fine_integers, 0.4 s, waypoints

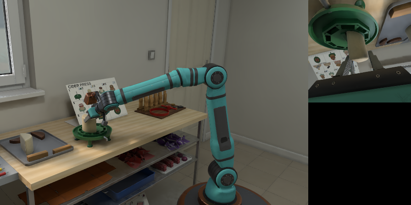R 586 562 146, 76 6 -65, -8 100 0, 51. Base. Camera -684 1274 671, 70 -66 -28, -68 -74 4
58625,56250,14622,-933,22727,373,5142,0,0,0

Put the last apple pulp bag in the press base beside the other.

58354,57387,19207,-948,23270,341,5142,1,0,0
